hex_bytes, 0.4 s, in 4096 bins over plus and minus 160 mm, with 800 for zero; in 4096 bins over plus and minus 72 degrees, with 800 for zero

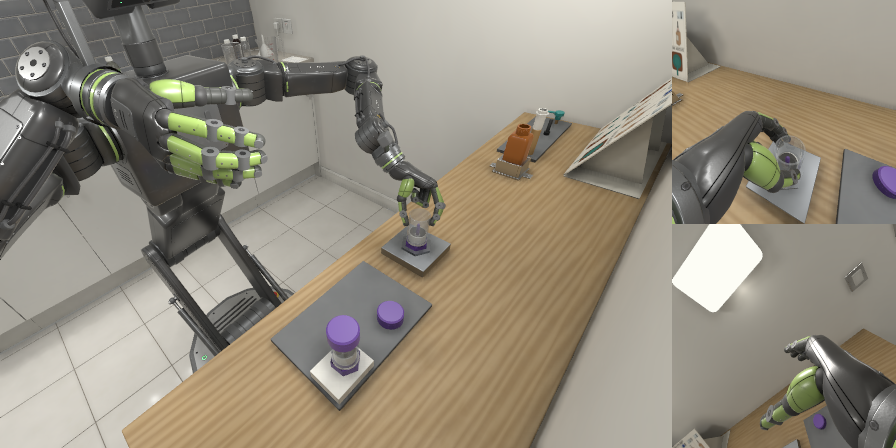R -106 137 351, 94 22 28, 26 11 -96, 96, tips 15 -12 123, 21 106 124, 4 106 125, -13 107 122, -28 104 102. L 160 490 585, -3 81 -58, -100 -2 3, 41, tips 16 -16 124, 24 -72 125, 7 -72 125, -10 -43 56, -22 -42 51. Base. Camera 1452, -4 64 77, 100 7 0

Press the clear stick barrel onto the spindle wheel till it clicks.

8008007FB8008008000008008008008008008008008008008008008008008008007AE80586D800800800BD080C7357B07EE85F7DF8018557D7800800800800800800800800800
